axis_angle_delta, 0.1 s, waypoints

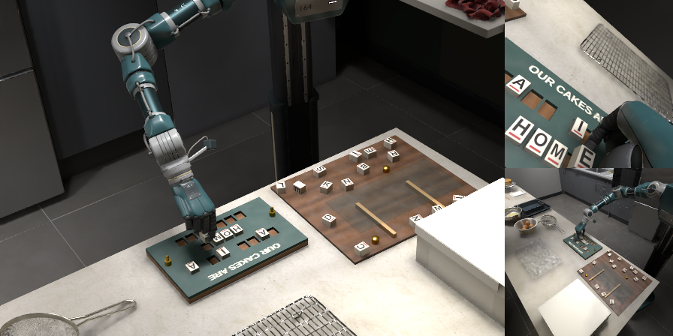R 514 -439 64, 0 1 -100, 96 28 1, 12, tips 15 28 124, 15 66 125, 6 45 63, -10 42 56, -22 42 51. Base. Camera 1990 -693 1268, -80 21 -57, 30 95 -7

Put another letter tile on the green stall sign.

position: 0.0 0.0 0.0; rotation: -0.12 -0.44 0.89 0.3; gripper: 0.0; thumb: 0.1 1.3 -0.3; index: 0.1 -1.2 -0.4; middle: 0.0 0.0 0.0; ring: 0.0 0.0 0.0; little: 0.0 0.0 0.0
base: 0.0 0.0 0.0
